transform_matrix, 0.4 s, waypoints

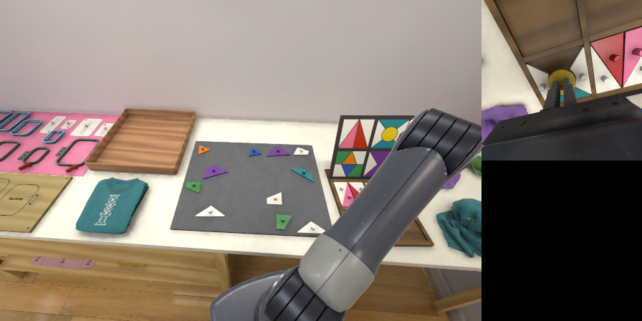R 314 -517 39, 0 0 -100, 28 96 0, 10. Base. Camera 17 129 690, 66 -19 -73, -28 -96 0
matrix: -0.959 0.285 0.004 0.314 0.285 0.959 -0.003 -0.517 -0.005 -0.002 -1.000 0.039; gripper: 0.010
base: 0.000 0.000 0.000

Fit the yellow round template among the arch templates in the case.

matrix: -0.959 0.285 0.004 0.314 0.285 0.959 -0.004 -0.516 -0.005 -0.003 -1.000 0.032; gripper: 0.000
